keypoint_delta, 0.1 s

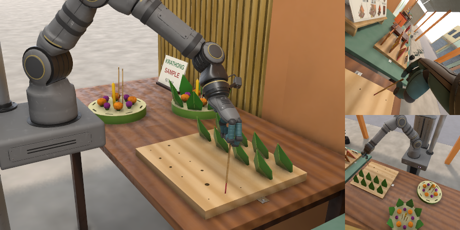R 134 373 767, 2 100 -7, 28 -8 -96, 6, tips 15 26 91, 15 53 92, 6 37 62. Base. Camera 507, 0 36 93, 100 0 0

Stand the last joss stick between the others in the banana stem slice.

R500500500501500496499501505t500504500i500497500m500500499 B500500500
